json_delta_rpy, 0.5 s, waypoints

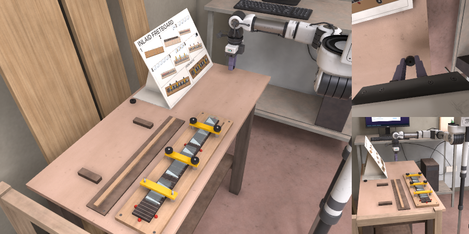R 707 -315 38, 1 0 -100, 11 -99 1, 23. Base. Camera 175 887 753, 46 -64 -62, -82 -57 -2

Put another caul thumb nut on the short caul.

{"arm": {"position": {"x": -16.8, "y": 125.7, "z": 49.0}, "rotation": {"roll": 0.0, "pitch": 0.3, "yaw": 45.7}, "grip": 0.00}}
